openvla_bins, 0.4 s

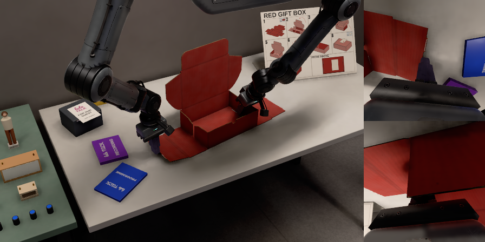R 229 -41 1797, -27 48 84, -82 35 -46, 7. L -91 97 1599, 9 77 64, -81 43 -40, 0. Base. Camera 1045, -1 -81 -59

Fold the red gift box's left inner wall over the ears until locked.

128 128 128 128 128 128 11 141 100 121 146 143 106 0 128 128 128
